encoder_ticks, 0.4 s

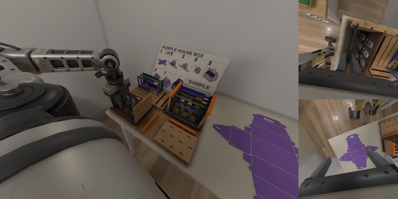R joints -8 131 35 99 -45 103 -150, 342 -316 427, 0 0 -100, 0 100 0, 110. L joints 82 104 -89 133 -94 83 127, 257 391 126, 0 0 -100, 99 12 0, 14. Torso joints 426. Base. Head 43 45. Camera 99 56 482, 52 48 -71, 68 -73 0
1962,3535,2442,3171,1533,3215,336,110,2975,3230,1037,3567,984,2998,3492,14,426,0,0,2048,2538,2559

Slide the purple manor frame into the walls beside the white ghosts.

1962,3535,2442,3171,1533,3215,336,110,3001,3233,1096,3567,1037,3062,3488,14,426,0,0,2048,2538,2559
